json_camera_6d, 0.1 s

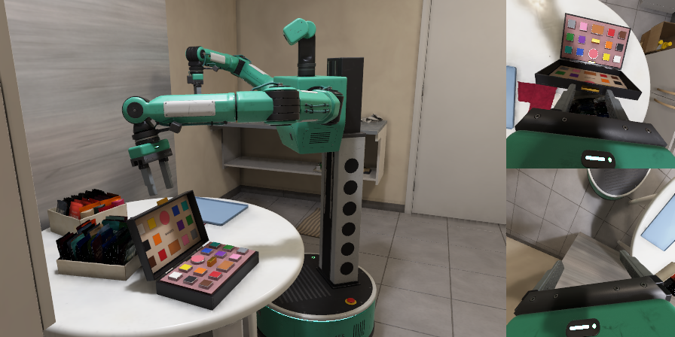R -262 -326 1871, 2 97 25, 24 24 -94, 110. L -244 50 1045, 24 96 13, -43 23 -87, 58. Base. Camera 1258, -1 -97 -25
{"right": {"position": [-0.262, -0.326, 1.871], "rotation": [0.971, -0.076, 0.228, 0.240, 0.240, -0.941], "gripper": 0.110}, "left": {"position": [-0.244, 0.050, 1.045], "rotation": [0.869, -0.157, -0.469, -0.430, 0.230, -0.873], "gripper": 0.058}, "base": [0.000, 0.000, 0.000]}

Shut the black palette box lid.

{"right": {"position": [-0.261, -0.326, 1.871], "rotation": [0.971, -0.075, 0.228, 0.240, 0.240, -0.941], "gripper": 0.110}, "left": {"position": [-0.246, 0.053, 1.045], "rotation": [0.868, -0.158, -0.471, -0.432, 0.230, -0.872], "gripper": 0.058}, "base": [0.000, 0.000, 0.000]}
